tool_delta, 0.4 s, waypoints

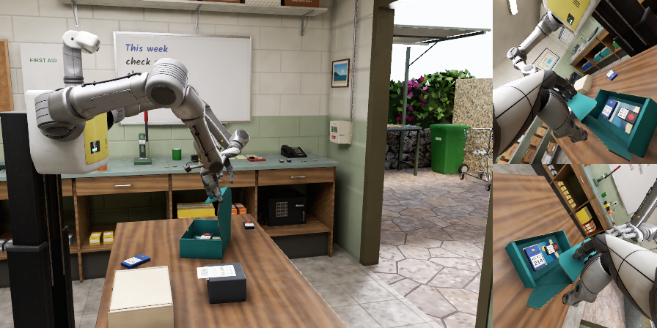R -113 382 1460, 33 94 6, -31 5 95, 82, tips 11 3 134, 25 98 135, 7 104 136, -12 100 131. L -96 357 1678, 4 89 -46, 56 36 74, 79, tips 11 -3 134, 25 -98 135, 6 -99 135, -11 -99 132. Base. Camera 619, 0 17 98, 100 0 0

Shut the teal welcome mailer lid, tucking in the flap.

R501498503500501495495t500500500i500500500m500489500r500500500 L493510504502499504501t500500500i500500500m500500500r500500500 B500500500
